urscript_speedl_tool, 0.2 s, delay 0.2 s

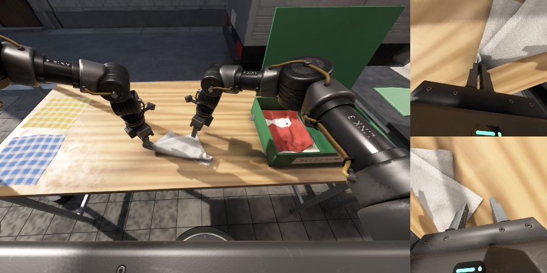R -39 541 456, -27 96 4, 41 7 91, 49. L -248 523 379, 0 100 0, 74 0 -67, 7. Base. Head 0 52. Camera 1376, 0 79 61, 100 0 0

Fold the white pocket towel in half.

speedl(in_tool([0.001, -0.003, 0.034, 0.00, 0.00, 0.00]), a=5) # right
rq_move(141) # right
speedl(in_tool([0.000, 0.000, 0.000, 0.00, 0.00, 0.00]), a=5) # left
rq_move(237) # left
set_base([0.000, 0.000, 0.00])
set_head([0.00, 0.00])
